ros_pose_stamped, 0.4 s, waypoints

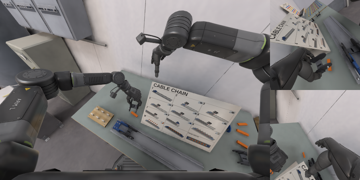R 477 -105 345, 0 0 -100, 100 0 0, 96, tips 15 -12 123, 21 106 124, 4 106 125, -13 107 122, -28 104 102. L 414 3 102, 0 1 -100, 26 96 1, 33, tips 15 -14 124, 15 -80 126, 6 -45 63, -10 -43 56, -22 -42 51. Base. Head 0 48. Camera 72 0 623, 67 0 -74, 0 -100 0
right_pose: {position: {x: 0.4774, y: -0.1054, z: 0.3453}, orientation: {x: -0.707, y: -0.707, z: 0.001, w: 0.001}}
right_gripper: {position: 0.0960}
right_thumb: {thumb_x: 0.0149, thumb_y: -0.0120, thumb_z: 0.1231}
right_index: {index_x: 0.0211, index_y: 0.1056, index_z: 0.1242}
right_middle: {middle_x: 0.0039, middle_y: 0.1063, middle_z: 0.1253}
right_ring: {ring_x: -0.0125, ring_y: 0.1067, ring_z: 0.1216}
right_little: {little_x: -0.0282, little_y: 0.1043, little_z: 0.1022}
left_pose: {position: {x: 0.4138, y: 0.0030, z: 0.1019}, orientation: {x: 0.133, y: 0.991, z: 0.003, w: 0.001}}
left_gripper: {position: 0.0334}
left_thumb: {thumb_x: 0.0152, thumb_y: -0.0142, thumb_z: 0.1245}
left_index: {index_x: 0.0146, index_y: -0.0804, index_z: 0.1256}
left_middle: {middle_x: 0.0063, middle_y: -0.0448, middle_z: 0.0631}
left_ring: {ring_x: -0.0100, ring_y: -0.0433, ring_z: 0.0556}
left_little: {little_x: -0.0219, little_y: -0.0418, little_z: 0.0506}
base: {forward: 0.0000, left: 0.0000, turn_left: 0.000}
head: {pan: -0.001, tilt: 0.837}

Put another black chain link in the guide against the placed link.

right_pose: {position: {x: 0.4778, y: -0.1060, z: 0.3451}, orientation: {x: -0.707, y: -0.707, z: 0.001, w: 0.000}}
left_pose: {position: {x: 0.3499, y: 0.0012, z: 0.1014}, orientation: {x: -0.114, y: 0.993, z: 0.001, w: -0.004}}
left_gripper: {position: 0.0185}
left_thumb: {thumb_x: 0.0180, thumb_y: -0.0480, thumb_z: 0.1155}
left_index: {index_x: 0.0190, index_y: -0.0464, index_z: 0.1167}
left_middle: {middle_x: 0.0063, middle_y: -0.0449, middle_z: 0.0631}
left_ring: {ring_x: -0.0101, ring_y: -0.0436, ring_z: 0.0555}
left_little: {little_x: -0.0215, little_y: -0.0418, little_z: 0.0506}
base: {forward: -0.0001, left: -0.0001, turn_left: 0.000}
head: {pan: 0.001, tilt: 0.837}
